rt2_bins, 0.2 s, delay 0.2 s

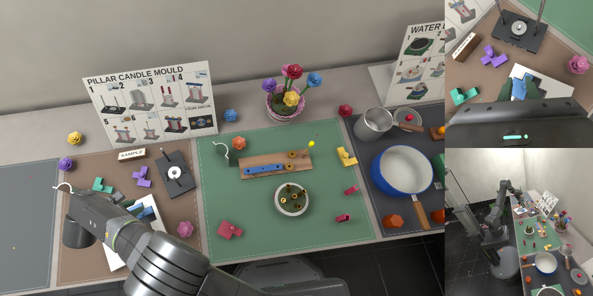R 465 475 880, 36 -33 -87, -69 -72 -1, 27. Base. Camera 276 182 1775, 36 -1 -93, -14 -99 -4

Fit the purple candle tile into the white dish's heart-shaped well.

0 141 128 129 117 115 149 149 128 128 128
